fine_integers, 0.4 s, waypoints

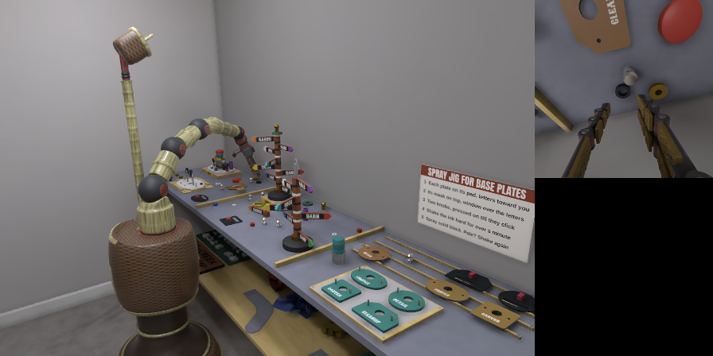R 656 609 75, 37 -1 -93, 1 100 0, 48. Base. Camera 75 -1782 761, 25 93 -28, 96 -27 -5
65610,60873,7470,151,27582,-67,4764,0,0,0

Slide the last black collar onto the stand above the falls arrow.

66627,60659,2641,153,27583,-67,4765,-1,6,1
